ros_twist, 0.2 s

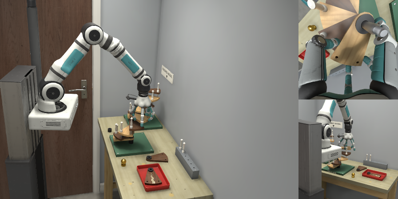R 556 172 212, 1 1 -100, 97 24 2, 79, tips 0 -45 146, 90 -29 145, 31 41 147, -26 38 147, -89 -29 145. Base. Camera 409 -1472 1017, 10 92 -38, 99 -8 7

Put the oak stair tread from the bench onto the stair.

twist: {linear: {x: 0.000, y: 0.000, z: 0.000}, angular: {x: 0.00, y: 0.00, z: 0.00}}
gripper: {position: 0.080}
thumb: {thumb_x: 0.000, thumb_y: -0.006, thumb_z: 0.002}
index: {index_x: 0.000, index_y: 0.000, index_z: 0.000}
middle: {middle_x: 0.009, middle_y: 0.001, middle_z: 0.001}
ring: {ring_x: -0.005, ring_y: 0.005, ring_z: 0.002}
little: {little_x: 0.000, little_y: 0.000, little_z: 0.000}
cmd_vel: {linear: {x: 0.000, y: 0.000}, angular: {z: 0.00}}
